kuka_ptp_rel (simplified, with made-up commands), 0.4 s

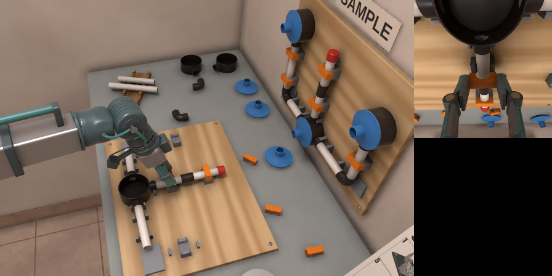R joints -12 86 94 96 -4 -67 12, 758 132 922, 32 0 -95, -1 100 0, 39. Torso joints 696. Base. Camera 682 -455 1662, 20 66 -72, 96 -28 1

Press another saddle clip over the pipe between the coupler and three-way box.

PTP_REL {A1 -0.10, A2 -0.54, A3 1.0, A4 1.0, A5 -0.24, A6 0.48, A7 0.73}
GRIP(27.9)
